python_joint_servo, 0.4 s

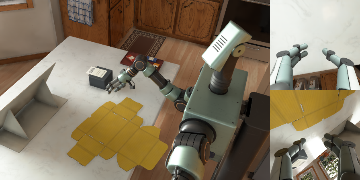R joints 17 8 112 26 -93 -55, 583 -192 1058, 54 32 -78, 26 81 52, 49, tips 0 -34 146, 12 33 147, -12 33 147. L joints -20 81 104 74 -65 92, 409 503 969, 13 -1 -99, -23 -97 -2, 40, tips 0 29 145, 12 -28 146, -12 -28 146. Torso joints 814. Base. Camera 58 787 2073, 27 -69 -67, -91 -41 4
right.servo_j([0.290, 0.135, 1.959, 0.458, -1.620, -0.964])
right.gripper.move(0.049)
right.move_thumb(0.000, -0.034, 0.146)
right.move_index(0.012, 0.033, 0.147)
right.move_middle(-0.012, 0.033, 0.147)
left.servo_j([-0.356, 1.409, 1.823, 1.298, -1.137, 1.613])
left.gripper.move(0.040)
left.move_thumb(0.000, 0.029, 0.145)
left.move_index(0.012, -0.028, 0.146)
left.move_middle(-0.012, -0.028, 0.146)
torso.move(0.814)
base.move(0.000, 0.000, 0.000)

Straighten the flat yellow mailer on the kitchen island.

right.servo_j([0.273, 0.222, 1.907, 0.606, -1.554, -0.757])
right.gripper.move(0.050)
left.servo_j([-0.260, 1.224, 1.855, 1.239, -1.183, 1.485])
